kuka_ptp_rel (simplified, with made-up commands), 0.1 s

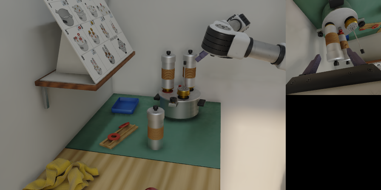R joints -26 103 81 128 119 97 81, 681 -238 278, 71 -2 -70, 2 100 0, 84. Torso joints 668. Base. Camera 466 1092 633, 33 -86 -38, -94 -35 -1

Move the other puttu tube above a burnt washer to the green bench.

PTP_REL {A1 -0.09, A2 -0.65, A3 1.49, A4 -0.66, A5 1.44, A6 -1.12, A7 0.32}
